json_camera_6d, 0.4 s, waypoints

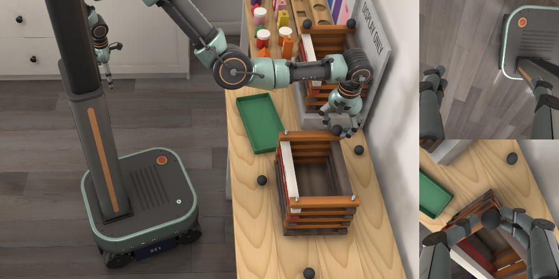R 363 -32 1413, -1 64 77, 86 40 -32, 33, tips 0 -25 145, 12 24 146, -12 25 147. L -416 -267 1994, -1 64 77, 36 72 -59, 126, tips 0 75 145, 12 -74 147, -12 -74 147. Base. Camera 2044, 1 -64 -77
{"right": {"position": [0.363, -0.032, 1.413], "rotation": [0.514, -0.657, 0.551, 0.858, 0.402, -0.321], "gripper": 0.033, "thumb": [0.000, -0.025, 0.145], "index": [0.012, 0.024, 0.146], "middle": [-0.012, 0.025, 0.147]}, "left": {"position": [-0.416, -0.267, 1.994], "rotation": [0.931, -0.275, 0.239, 0.364, 0.720, -0.591], "gripper": 0.126, "thumb": [0.000, 0.075, 0.145], "index": [0.012, -0.074, 0.147], "middle": [-0.012, -0.074, 0.147]}, "base": [0.000, 0.000, 0.000]}

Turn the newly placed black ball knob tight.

{"right": {"position": [0.364, -0.031, 1.411], "rotation": [-0.391, -0.709, 0.587, 0.920, -0.298, 0.253], "gripper": 0.033, "thumb": [0.000, -0.025, 0.146], "index": [0.012, 0.024, 0.146], "middle": [-0.012, 0.024, 0.147]}, "left": {"position": [-0.416, -0.267, 1.993], "rotation": [0.931, -0.276, 0.238, 0.364, 0.719, -0.592], "gripper": 0.126, "thumb": [0.000, 0.075, 0.145], "index": [0.012, -0.074, 0.147], "middle": [-0.012, -0.074, 0.147]}, "base": [0.000, 0.000, 0.000]}
